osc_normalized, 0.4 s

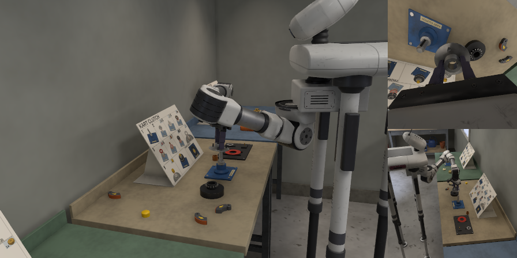R 513 -150 162, 9 11 -99, -43 90 6, 36. Base. Camera 412 1125 584, 15 -95 -26, -99 -15 -4

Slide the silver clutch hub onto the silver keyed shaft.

[-0.182, -0.140, -0.018, -0.033, -0.095, 0.555, 0.57, 0.000, 0.000, 0.000]
